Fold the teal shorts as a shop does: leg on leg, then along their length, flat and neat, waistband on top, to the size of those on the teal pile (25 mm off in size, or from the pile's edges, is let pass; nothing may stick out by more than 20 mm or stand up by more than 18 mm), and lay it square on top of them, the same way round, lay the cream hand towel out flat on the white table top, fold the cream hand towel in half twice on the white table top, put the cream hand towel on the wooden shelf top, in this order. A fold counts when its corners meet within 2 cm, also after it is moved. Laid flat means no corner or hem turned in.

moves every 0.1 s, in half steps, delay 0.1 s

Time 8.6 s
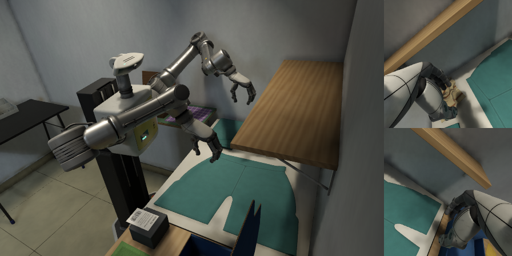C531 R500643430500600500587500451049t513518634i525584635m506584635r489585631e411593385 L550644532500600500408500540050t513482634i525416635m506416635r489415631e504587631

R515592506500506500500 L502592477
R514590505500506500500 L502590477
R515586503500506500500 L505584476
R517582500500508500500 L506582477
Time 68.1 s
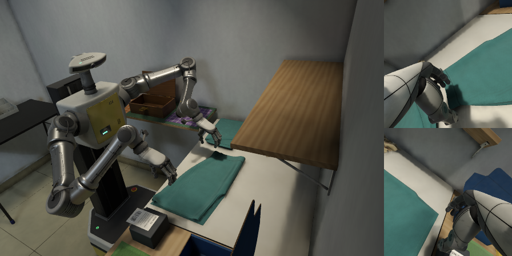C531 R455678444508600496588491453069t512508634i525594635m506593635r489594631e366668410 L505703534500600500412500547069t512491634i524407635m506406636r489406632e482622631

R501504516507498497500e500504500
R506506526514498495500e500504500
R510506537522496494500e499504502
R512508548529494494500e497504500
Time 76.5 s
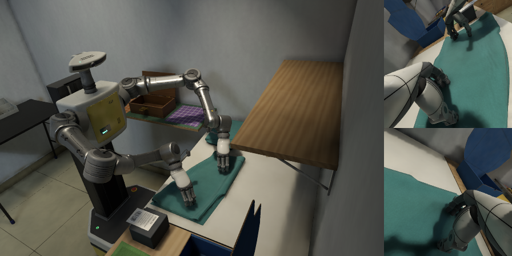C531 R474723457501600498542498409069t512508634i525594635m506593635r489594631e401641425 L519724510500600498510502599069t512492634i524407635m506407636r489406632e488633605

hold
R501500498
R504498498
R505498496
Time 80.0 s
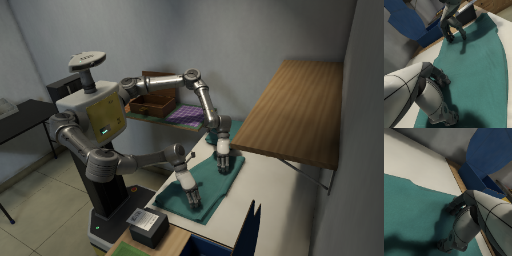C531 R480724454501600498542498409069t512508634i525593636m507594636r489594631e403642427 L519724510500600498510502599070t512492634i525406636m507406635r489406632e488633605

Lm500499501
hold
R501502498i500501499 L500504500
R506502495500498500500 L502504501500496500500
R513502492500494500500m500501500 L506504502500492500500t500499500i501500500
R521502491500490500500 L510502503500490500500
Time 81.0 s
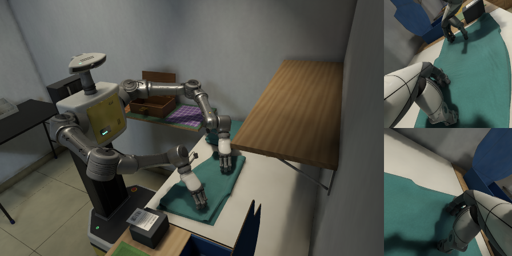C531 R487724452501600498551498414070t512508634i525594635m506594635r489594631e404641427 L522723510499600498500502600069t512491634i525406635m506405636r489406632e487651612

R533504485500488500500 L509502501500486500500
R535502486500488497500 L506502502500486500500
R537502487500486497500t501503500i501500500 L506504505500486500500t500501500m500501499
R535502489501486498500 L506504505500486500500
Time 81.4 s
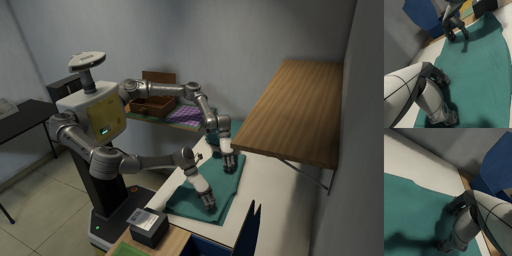C531 R495724449501600498559498419071t511507634i525594635m506594635r489594631e405641430 L524724511499600498490502599068t512490634i525406635m506405636r489406632e485656614

R535502489501486498500t501504500 L505502504501486498500t500502500
R535502489500486497500i500499501 L504502505501484498500i499500500m500501500
R537502490500484497500e517504517 L502502504500484500500
R537502490498484499500 L502502504500484500500t500502501
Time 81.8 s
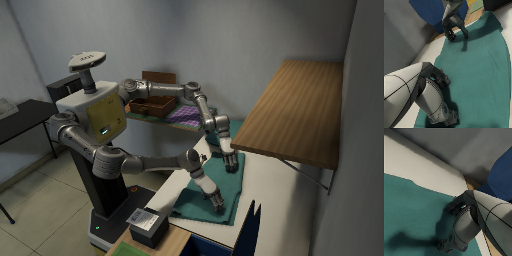C531 R503724447501600499567498426070t512508634i525594636m506594635r489594631e407642431 L526724512500600499479501598068t512491634i525406635m506406635r489406632e485656616

R537502490498484499500 L502502504500484500500t500502501i500500501m500501501
R535502493501484498500 L499502504500484500500
R532502493501484498500 L495504504500484500500t500502500
R531502495500484497500i500501499m500501501 L489504505500482500500t500499500i500502500r500502500
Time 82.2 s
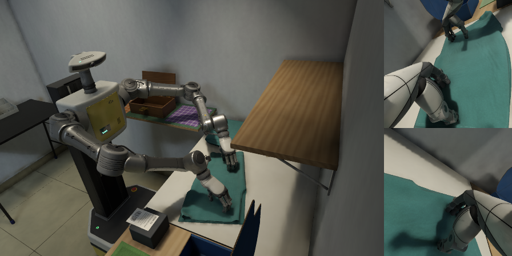C531 R511724445501600499576499435069t512508634i525593636m506594635r489594631e410643435 L526724513500600499468501595069t512491635i525406636m506406636r489406632e484657617

R528502498500482497500 L485504507500482500500t500489499i500507499m500504499r500505500
R523502499500482500500 L481504506500482500500t501479498i499512499m500507499e495512511
R518502498500482500500 L476504505500482500500t501479497i499513499m500508499r500505500
R518504498501482498500 L473504503500482500500t500486498i500510499m500509500r500506500
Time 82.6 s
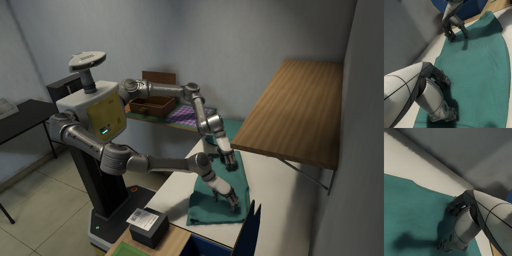C531 R517724445501600499583499445069t512508634i525594635m506594636r489594631e412644438 L523724514501600499456502590051t514480634i524414635m506410635r489411632e483659620

R517504497501484498500 L473504500500482500500t499495499i500507499m500509500r500509500
R515502496500484500500 L472502497500482500500t499501500r500510500
R512502497498482499500 L472502497500482500500t499503501m500506500r500509500
R512504497501482498500 L471502496500484500500t499503501i500501501r500506500
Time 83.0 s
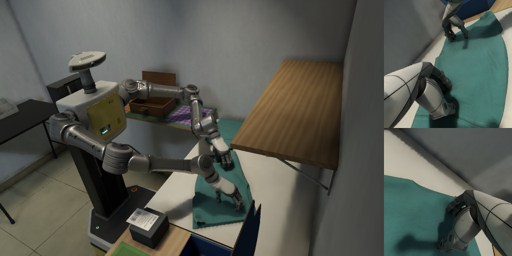C531 R521724445501600499590498456069t512509634i525594635m506593636r489594631e413645439 L518724514501600498445502583036t515472633i524422634m506418635r489421632e482663621

R512502497501484498500m501502500 L470502493502484501500t499503501m500503500r500504500
R510502497501484498500 L473502493500484503500m500503500r500503500
R507504497500486500500 L477502494499488502500r500503500
R504502498500492500500 L484502496500492500500i501501500
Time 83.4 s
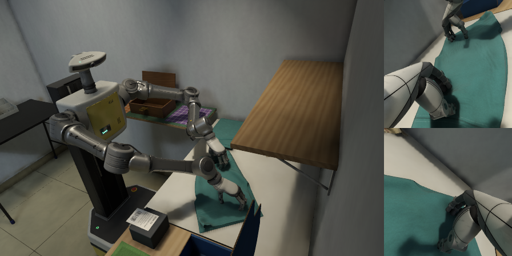C531 R524724444502600500594498467069t512509634i525594635m507594635r489594631e414645441 L513724513501600498436502576037t514475634i524423635m506421635r489426632e481667621

R503502500500494500500e508502513 L488502496500494500500m500502500
Lt500501500
Rm500502500
Ri500499501 Lr500501500
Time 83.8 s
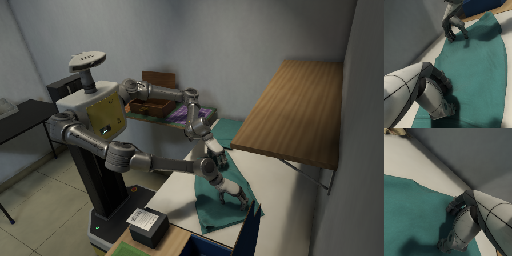C531 R525724444501600500595498470069t512509634i525594635m507594635r489594631e415645442 L512724512501600498433502574036t514475634i525423635m506422635r489428632e481668620

hold
Rt500502501 Le506482495
Le517448493
Le523428489
Rt500501500i500501500r500499500 L497502500e522424484
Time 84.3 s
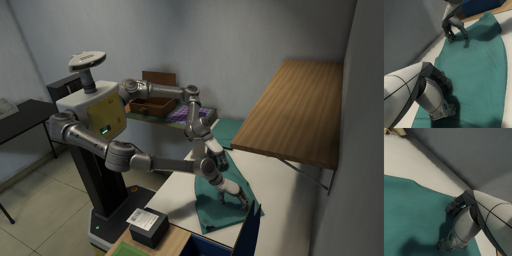C531 R525724444501600500595498470069t512508635i525593636m507594635r489594631e415645442 L512724512501600498433502574036t514476634i525423635m506423635r489428632e482663620

Rt500507499i500498499m500498500r500496500 Le519422477
Rt501515499i500493500m500495500r500495500 Le515428476
Rt501522498i499489500m500493500 Le511430474
Rt501516499i500491500m500493500r500495500 Le511432468
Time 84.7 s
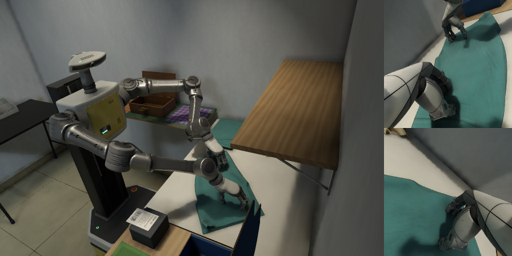C531 R525724444501600500595499470060t513514634i525590636m507592635r489590631e415645442 L512724512501600498433502574036t514476634i525423635m506423635r489428632e486647617

Rt500508499i500493499m500493500r500493500 Le507434466
Rt499503499i500495499m500493499r500490500 Le504440464
Rt499501500m500494500r500492500 Le503458472
Rt499499500r500494500
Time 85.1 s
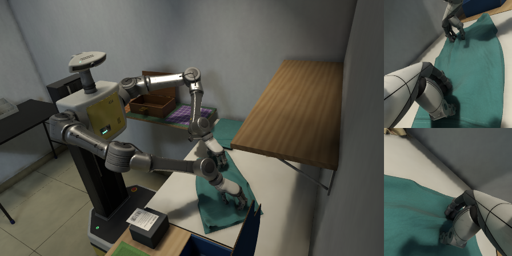C531 R525724444502600500595498470043t514524633i524582635m507584635r489582631e415645442 L512724512501600498433502574036t514476634i525424635m506423635r489428632e488632611

Ri500499500
Rm500497500r500497500
Rt499499500m500498500
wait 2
R497502500500498500500t499498500 L493502500502498501500t500501500
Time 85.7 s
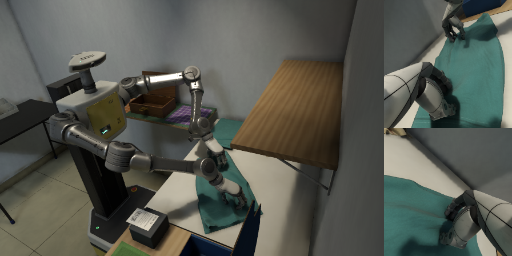C531 R525724444502600500595498470042t514523633i524581635m507582635r489576631e415645442 L512724512501600498433502574036t514476634i525423635m506423635r489428632e488630610

R499502502500496500500 L487502498502494501500t499504500i500496500m500497500r500495500
R502502501500492500500 L479502495500490500500t498509500i500491500m500491500r500488500
R503502500501488498500 L474502491500488500500t498511500i500488500m500489500r500487500
R504502501500484500500t500500501 L469502488500484500500t498511500i500490500m500490500r500487500
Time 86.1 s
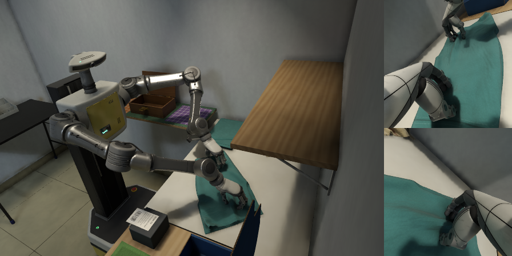C531 R526724444502600499597498474044t514521633i524581635m507580635r489576631e415645442 L509724511501600498429502571046t514480633i525418635m506418635r489421632e488630609

R506502499500482500500i500501500 L465502487500482500500t498509500i500492500m500492500r500492499
R506502502500482500500 L463502486500482500500t499507500i500495500
R504502501500482500500 L463502486500482500500m500497500r500498500
R503502502501480498500 L463502486502482501500t499506501m500498501
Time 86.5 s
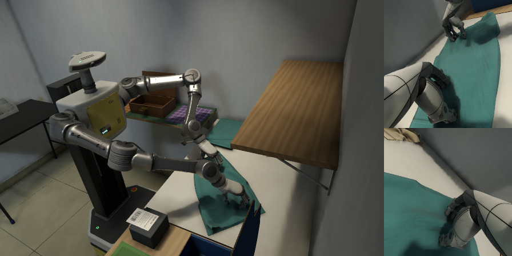C531 R528724444501600500599499487046t513518634i524581635m507580635r489576631e417646444 L503724509501600498421502561062t512487633i525409635m506409635r489410631e488633606

R504502505501480498500 L462502485502482501500
R502502504498482499500 L461502482500482500500m500499501e502506460
R501502506498482499500 L461502482500482500500t500501500r500501500e500510458
R500502507500482500500 L460502484500482500500t500494499i500504500m500501499r500504500e499514460
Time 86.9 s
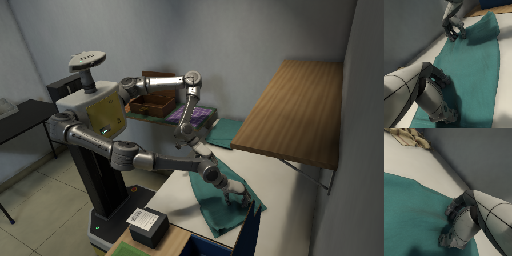C531 R529724445502600500600498501046t513518634i524582635m507580635r489576631e418648447 L496724506501600499413502550064t512488634i525408635m506408636r489410632e488634599

R499502509500482500500 L460502484500482500500t501486498i500508500m500504499
R497502510501482498500 L462502485500482500500t501482497i500512499m500506499
R497502515501480498500 L462502485500482500500t500488499i500508500m500506500r500504500
R494502518500480500500 L461502486502482501500t500496500i500505500m500505500r500506500
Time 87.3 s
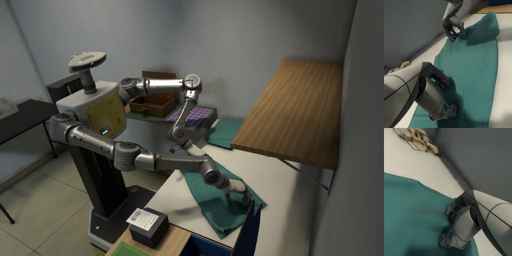C531 R530724446502600500599498514046t513518634i524582635m507580635r489576631e419650450 L489724503502600499407502538044t515474632i525416635m506412635r489413632e488637592

R495502521500482500500 L461500489502482501500t499501501i500503500m500505500r500507500
R492502524501482498500 L460500491500482500500t499503501r500506500
R487502528501482498500 L459502492500480500500t499503501m500503500
R483502530500482500500e500502503 L456502493502480501500m500503500r500503500e494512457
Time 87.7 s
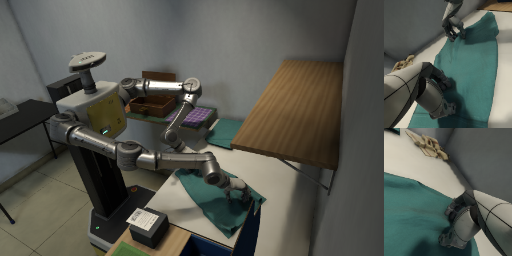C531 R530724450502600500596498527046t513519634i524582635m507580635r489576631e421652453 L481724500502600499403502525040t515473633i525419635m506416635r489421632e487639584

R482502532502482501500e499502504 L455502494502482501500
R482502532503484500500e501504498 L458502497500484500500t499503500
R483502527501486498500 L464502499500486500500r500501500
R485502524500488500500 L471502499502490501500
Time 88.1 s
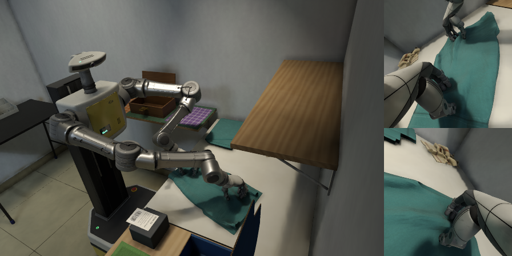C531 R527724456502600501592498539045t514520634i524582635m507580635r489576631e420651451 L473724499502600499401502512039t515474633i525419635m506418635r489423632e486642577

R487502518502492501500 L480502500502494501500
hold
hold
L494500501i500500501
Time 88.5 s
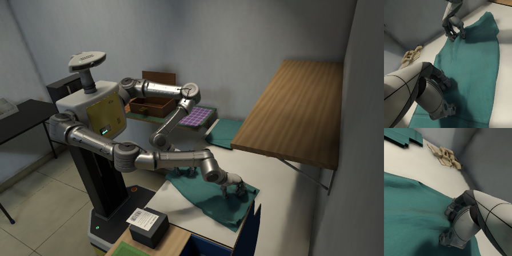C531 R526724458501600501590498543044t514520634i524582635m507580635r489576631e419651449 L470724499502600499400502509040t514475633i525419635m506418635r489423632e485643574

hold
Lt499502501
L497502500
R494500505
R494492505 Li500501499r500501500
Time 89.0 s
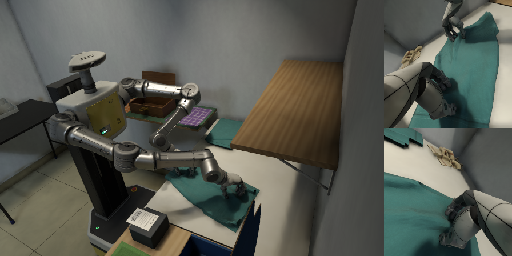C531 R526724458501600501590498543044t514520634i524582635m507580635r489576631e419651449 L470724499502600499400502509041t514476634i525419636m506418635r489423632e485643574

R495482504
R496470502
R496460502t500499500m500501501r500506500 Li500501500
R493456503t499495500i501503501m500505501r500510500
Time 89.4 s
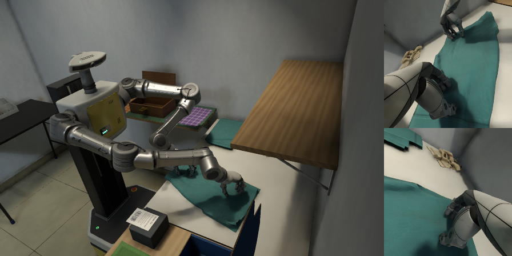C531 R526720458501600501590498543044t514521634i524582635m507581635r489576631e418649447 L470724499502600499400502509041t514476634i525419635m506418635r489424632e485643574

R489456502501504498500t499492500i501507501m500508500r500512500 L493502503
R482454497500508497500t498490500i500510501m500510500r500512500 L489502505
R474456496500512497500t499491500i500509500m500509500r500509500e476458461 L485502504
R468458497501516498500e474450461 L481502506
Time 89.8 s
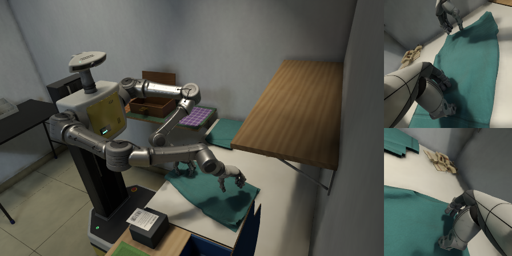C531 R524711458503600501592497539061t512512634i525590636m507590636r489590631e415642441 L469724499502600499400502509041t514475634i525419635m506418635r489424632e485643574

R462464498501518498500 L478502506
R460470498501518498500 L479502509
R462474498502516497500 L480502508
R470482498503514500500 L483502507
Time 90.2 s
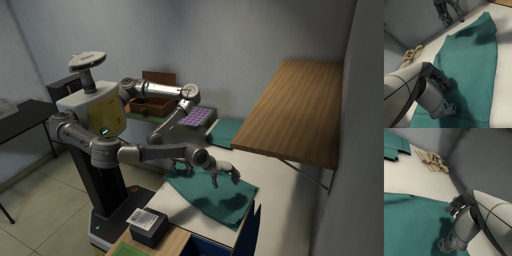C531 R517704457505600501596495527069t512508634i525594636m507594636r489594631e408630432 L465724501502600499400502509040t514475634i525419635m506418635r489424632e485644573

R480488500503510500500 L486502505
R489494502
hold
hold
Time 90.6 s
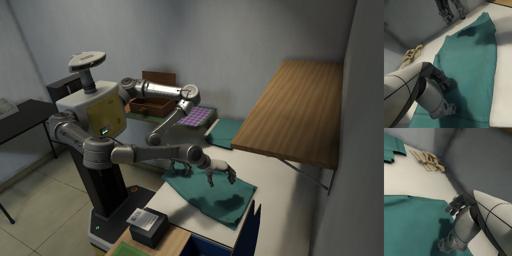C531 R513702456505600502598494521069t512508634i525594636m507594636r489594631e404628428 L464724501502600499400502509040t514475634i525419635m506418635r489424632e484645572

hold
hold
R487494501498504499500t500501500m500499500r500499500 L496494502
R474488499500506497500t501504500i500497500m500495500r500495500 L496486502t499504500i500499500m500499500r500498500
R458482497501510496500i500496500 L494476501t499508500i500496500m500496500r500492500e501480498
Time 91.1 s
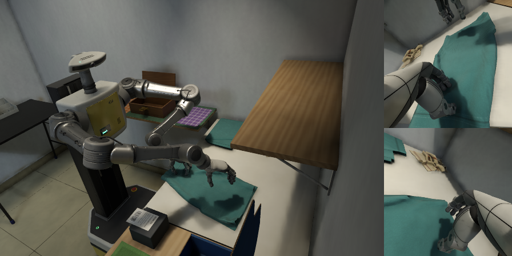C531 R513701456506600501598494520069t512508634i525594636m507594636r489594631e403627427 L464723501502600499400502509040t514475634i525419635m506419635r489424632e485644572

R446480496501514496500t501504500r500497500 L497468500t498510500i500493500m500493500r500488500
R438482497501516496500t500503500e451498462 L502464504500502500500t499508500i500494500r500489500
R436486503501514496500t501512499i499494500m500496499 L508464513501506498500t499505500i500496500
R437490506502512497500t500499500i500500499m500499500 L517464527500514497500
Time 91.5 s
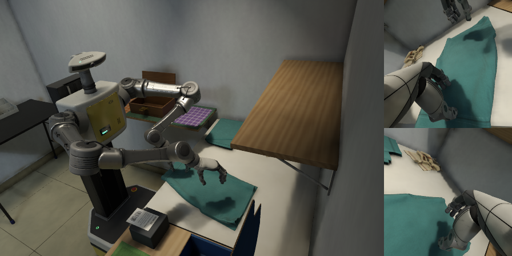C531 R502698455509600501599491511060t512513634i525590636m507589636r489589631e393626419 L463718501501600500400501509056t513485634i525413635m506413635r489413632e485640573

R440492508501512498500t500498500i500500499m500501500 L525466540500522497500
R440494511501510498500i500502500 L534470552498528496500
R441494514500510497500 L541472559499532494500e511464604
R441496517500510497500t500499500 L543472563499532494500e506460615
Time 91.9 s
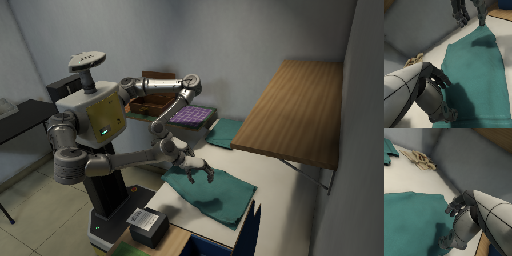C531 R490696456512599500599488502058t513514634i525589635m507589636r489589631e383629412 L469711509504600499403504524059t512487634i525412635m506412635r489411632e488633587

R443496521501510498500 L542474562496532495500e495468617
R441500527500510500500 L541476556496530495500
R439502530498512499500 L539478552496528495500
R437504533500514497500e484510491 L539480548496526495500
